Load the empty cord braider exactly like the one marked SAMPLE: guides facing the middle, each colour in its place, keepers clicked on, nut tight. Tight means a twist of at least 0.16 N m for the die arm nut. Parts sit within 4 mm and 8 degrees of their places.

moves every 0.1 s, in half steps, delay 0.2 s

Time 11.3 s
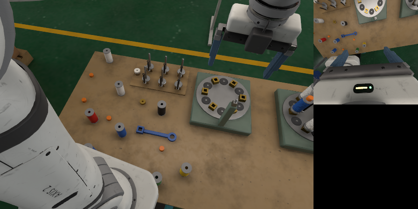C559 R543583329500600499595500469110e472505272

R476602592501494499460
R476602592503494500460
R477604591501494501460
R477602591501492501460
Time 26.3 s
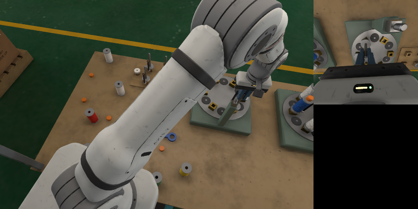C559 R582661358500600500402500518009e526543313

R500528500
R500520500
hold
R499502499
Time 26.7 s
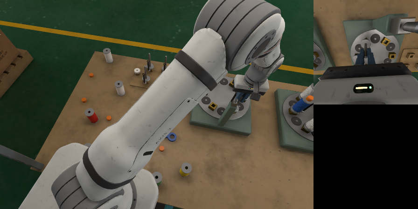C559 R583666359500600500402500518009e528546315

hold
R500500500
R500500500500500500514
hold
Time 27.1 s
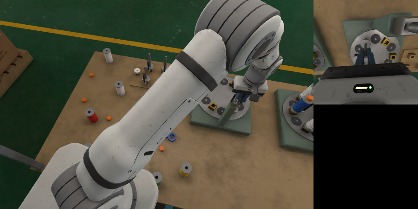C559 R583668359500600500402500518009e528547315

hold
hold
hold
hold
hold
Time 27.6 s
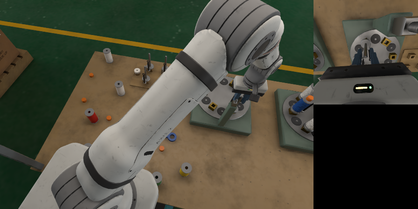C559 R583668359500600500402500518023e528547315

hold
R500478500
R500456500
R499432499
R496424501
R478444512500494500500
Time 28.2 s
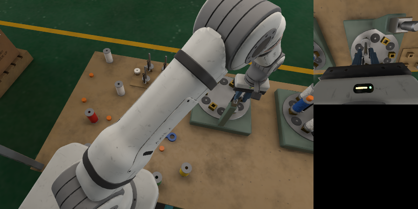C559 R583663359500600500402500518023e527544314

R456472523500488500500
R427492542499482501500
R407498555500476500500
R392500560500472500500
